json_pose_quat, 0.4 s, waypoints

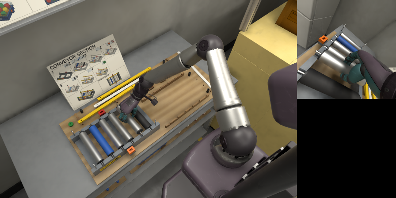R 524 166 104, 0 11 -99, -1 99 11, 34, tips 15 23 125, 24 71 126, 7 71 126, -10 43 56, -22 42 51. Base. Camera 8 420 1130, 44 -33 -83, -61 -79 -1
{"arm": {"position": [0.524, 0.166, 0.104], "rotation": [0.002, 0.007, -0.998, -0.055], "gripper": 0.034, "thumb": [0.015, 0.023, 0.125], "index": [0.024, 0.071, 0.126], "middle": [0.007, 0.071, 0.126], "ring": [-0.010, 0.043, 0.056], "little": [-0.022, 0.042, 0.051]}, "base": [0.000, 0.000, 0.000]}

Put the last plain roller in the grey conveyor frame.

{"arm": {"position": [0.524, 0.165, 0.101], "rotation": [-0.001, 0.008, -0.999, -0.052], "gripper": 0.019, "thumb": [0.018, 0.049, 0.118], "index": [0.022, 0.058, 0.123], "middle": [0.006, 0.059, 0.122], "ring": [-0.011, 0.043, 0.056], "little": [-0.021, 0.041, 0.051]}}
